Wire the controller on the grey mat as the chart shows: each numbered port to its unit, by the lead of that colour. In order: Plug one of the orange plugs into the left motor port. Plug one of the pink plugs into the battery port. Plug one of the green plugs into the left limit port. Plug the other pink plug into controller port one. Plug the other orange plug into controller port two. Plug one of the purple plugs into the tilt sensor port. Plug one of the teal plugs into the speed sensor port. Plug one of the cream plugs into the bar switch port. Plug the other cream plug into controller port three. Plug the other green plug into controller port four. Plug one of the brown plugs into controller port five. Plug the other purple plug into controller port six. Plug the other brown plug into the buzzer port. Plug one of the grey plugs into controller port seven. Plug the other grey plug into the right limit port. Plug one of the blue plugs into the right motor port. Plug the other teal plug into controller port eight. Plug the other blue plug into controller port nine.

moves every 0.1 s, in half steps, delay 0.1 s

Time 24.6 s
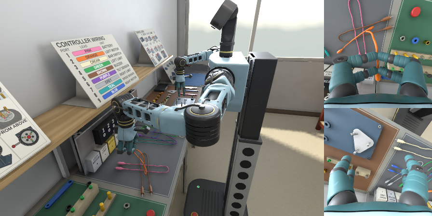C526 R529620565500600500513500401112t519434631i519566631m481566631r481434631e600558593 L462622394498600501485500401000t519505608i519494609m481493609r481507609e525561350

L460628536498516501500
L458634549498516501500
L447628554498514501500e434572562
L428610555500512500500
L411586552
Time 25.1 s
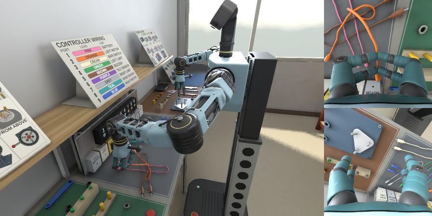C526 R528620565500600500513500401112t519434631i519566631m481566631r481434631e600558593 L452647401501600500475500403000t519505608i519494609m481493609r481507609e515574357

L405558545
L413536537
L429520528
L452510520
hold
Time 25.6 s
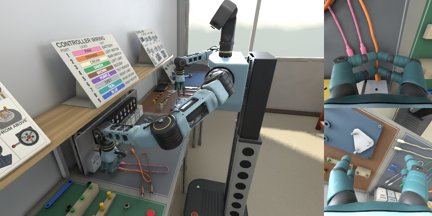C526 R528621566500600500513500401112t519434631i519566631m481566631r481434631e600558593 L435658408501600500472501404000t519505608i519494608m481493609r481507609e502583374

L490500507
hold
hold
hold
hold
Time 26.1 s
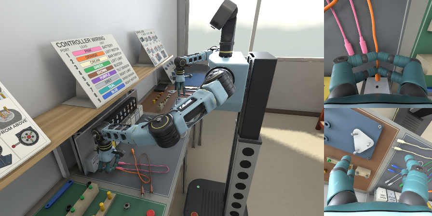C526 R529620565500600500513500401112t519434631i519566631m481566631r481434631e600558593 L433658409500600500472500404000t519505608i519494608m481493609r481507609e500584378

hold
hold
L500496500
L497492503
L495488504
L493486504
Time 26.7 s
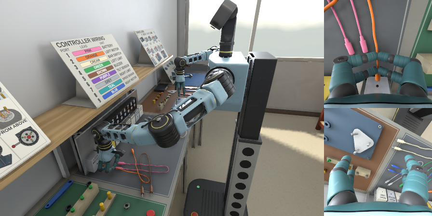C526 R528620565500600500513500401112t519434631i519566631m481566631r481434631e600558593 L432658409500600500472500404000t519505608i519494608m481493609r481507610e500584378

L493488504
L491496505
L491502505
L490506503
L490502503
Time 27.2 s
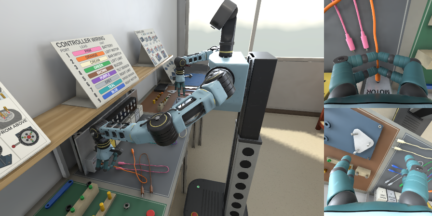C526 R528620565500600500513500401112t519434631i519566631m481566631r481434631e600558593 L430657410500600500472500404000t519505608i519494609m481493609r481507610e499584380

L490498503
L490494503
L488494503
L485496504
L481496507
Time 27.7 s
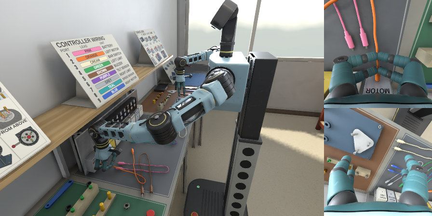C526 R529620565500600500513500401112t519434631i519566631m481566631r481434631e600558593 L429657410500600500472500404000t519505608i519494608m481493610r481507610e498584382

L479496508
L479498508
L477498508
L498502501500500500500
L500500500
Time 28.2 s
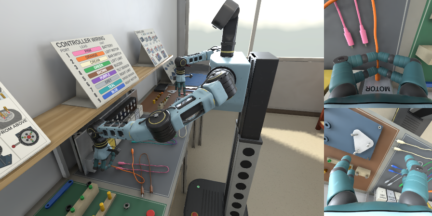C526 R529620565500600500513500401112t519434631i519566631m481566631r481434631e599558593 L428657411501600500472500404000t519505608i519494608m481493610r481507610e496584385

L500500500500500500500
hold
hold
hold
hold
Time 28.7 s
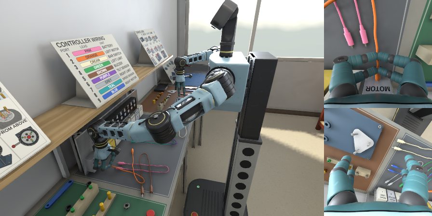C526 R529620565500600500512500401112t519434631i519566631m481566631r481434631e599558593 L428657411500600500472500404000t519505608i519494608m481493609r481507610e497584384

L501498502500502500500t500493494i500511490m500513488r500487488
L502498501t500503498i500500496m500502495r500498495
L506494500t500511500i500488500m500490499r500510499
L510488499t500515501i500485501m500486500r500514500
L522478496t500514502i500484502m500486502r500515501
L535472490t500507501i500492501m500492501r500509501
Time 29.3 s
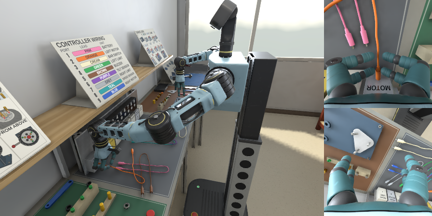C526 R528621566500600500512500401112t519434631i519566631m481566631r481434631e600558593 L428656411500600500472500404017t519517609i519484609m481484609r481516609e497584382

L557472482t500502500m500497500r500503500
L579478478
L592486480500510500500
L595492492501522498500
L586494519501542498500
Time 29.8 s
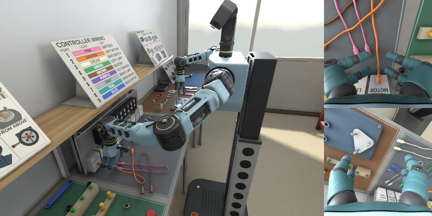C526 R529620565500600500513500401112t519434631i519566631m481566631r481434631e600558593 L441651408499600499469499405027t519522609i519478609m481479609r481522609e505581370

L572494548501562498500
L558492581499586498500
L550490602499600498500
L542488613499602498500
L537488608501594498500e466512543
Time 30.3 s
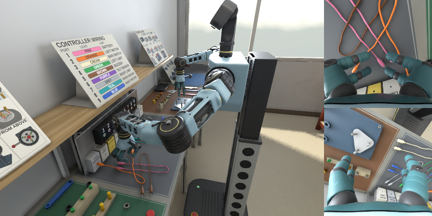C526 R528620566500600500512500401112t519434631i519566631m481566631r481434631e600558593 L454650420499600500427499431027t519522609i519478609m481479609r481522609e508581366

L528492592501578498500
L517496574502560499500
L496508553500542500500
L477518536500530500500
L472528520
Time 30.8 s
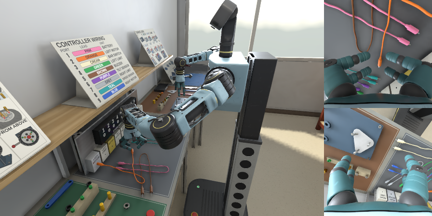C526 R529620566500600500513500401112t519434631i519566631m481566631r481434631e600558593 L457649437500600500404500472027t519522609i519478609m481479609r481522609e502583374

L480530510
L490524503
hold
hold
L501500498501500502500
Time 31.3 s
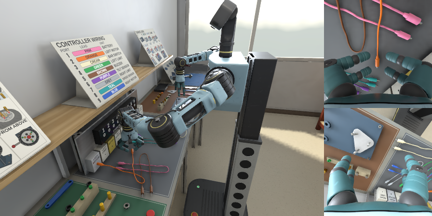C526 R529620566500600500513500401112t519434631i519566631m481566631r481434631e600558593 L454654439501600500403500477027t519522609i519478609m481479609r481522609e500585379

hold
hold
hold
L502514499502502499500t500495500i500505500m500505500r500495500
L504530499504502501500
L504548499507502502500t500497500i500503500m500502500r500497500
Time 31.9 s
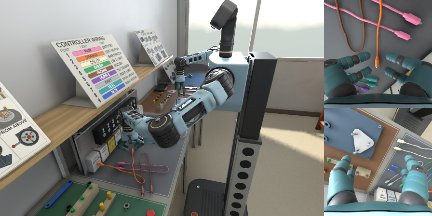C526 R529620566500600500513500401112t519434631i519566631m481566631r481434631e600558593 L454655439500600500403500477025t519521609i519479609m481480609r481521609e500586379

L504556499509502504500t500498499i500504498m500504498r500496498
L504554499509502502500t500500501i500501500m500501500r500499500
L502544499507502502500t500498499i500504498m500504498r500496498
L502528499t500496498i500506497m500506497r500494497
Lt500499500i500500501m500500501r500500501
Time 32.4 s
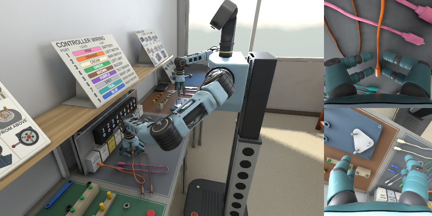C526 R529620566500600500513500401112t519434631i519566631m481566631r481434631e600558593 L454665439499600505402500479016t519517609i519484608m481484608r481516608e502589379

Lt500501501m500498502
hold
Lr500502501
hold
Lt500495500i500505500m500505500r500495500
Lr500495500
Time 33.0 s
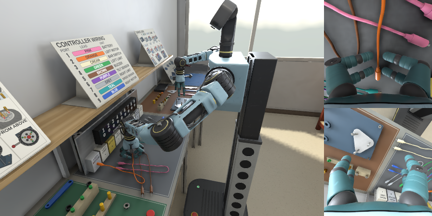C526 R529621566500600500513500401112t519434631i519566631m481566631r481434631e600558593 L454666439499600506402500479015t519516609i519484609m481484609r481516609e502590380

Lt500495500i500505500m500505500r500495500
Lt500495500i500505500m500505500r500495500
Lt500495500i500505500m500505500r500495500
Lt500495500i500505500m500505500r500495500
Lt500495500i500505500m500499500r500501500
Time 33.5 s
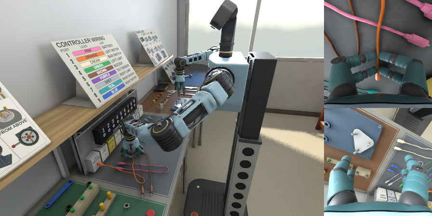C526 R529620566500600500513500401112t519434631i519566631m481566631r481434631e600558593 L454666439499600506402500479001t519508610i519491610m481491610r481509610e502590380

Lt500497498i500504497m500504497r500496497
Lt500496496i500506495m500506496r500494496
Lt500496496
Li500506496
Li500507496m500505497r500495497
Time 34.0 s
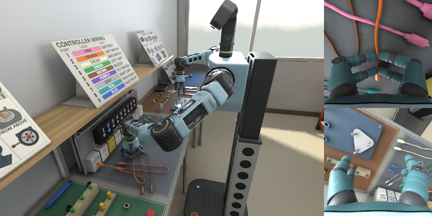C526 R529621566500600500513500401112t519434631i519566631m481566631r481434631e600558593 L454666439499600506402500479000t519508610i519491610m481493609r481508609e502590380

L501498498t500495497m500506497r500494497
L501486498t500495496i500508495m500506496r500493496
L501468498i500508494m500507495
L503442497500502500500t500494496i500509494m500508495r500492495
L509426495500506500500t500494495i500509493m500508494r500492494
L527434486499516498500t500493495i500510493m500509494r500491494
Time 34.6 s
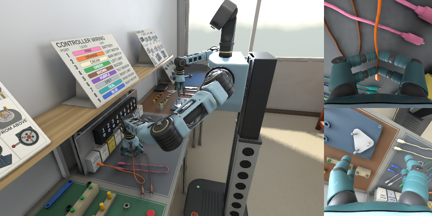C526 R528621566500600500513500401112t519434631i519566631m481566631r481434631e600558593 L454662439499600506402500479000t519508610i519492610m481493609r481508609e502588378

L547452474499528498500i500511492m500509493r500491493
L571478464499542498500m500510492r500490492
L589494454500552500500t500492494i500512491m500511492r500489492
L602504449500560500500m500511491r500489491
L607508445500562500500m500512491r500488491
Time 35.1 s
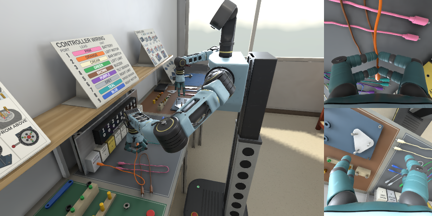C526 R528621566500600500513500401112t519434631i519566631m481566631r481434631e600558593 L463653434499600505400500499000t519507609i519492610m481493609r481507609e506583369

L609510444499562498500t500491493i500513490m500512490r500488490
L606512449501558498500i500514489m500513490r500487490
L598520458501548498500m500513489r500487489
L584530468501536498500t500490492i500514488m500514488r500486488
L562542485499522498500i500515488
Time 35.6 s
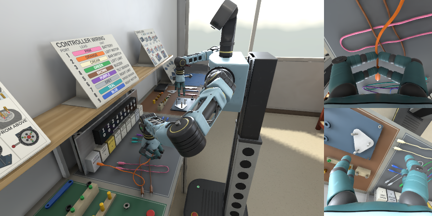C526 R529620566500600500513500401112t519434631i519566631m481566631r481434631e600558593 L484656424501600506408499539000t519507609i519492609m481493609r481507609e517576357

L541548499t500490491i500515487m500515487r500485487
L523546508499504498500i500516486
L515540510t500489491m500516486r500484486
L508526508
hold
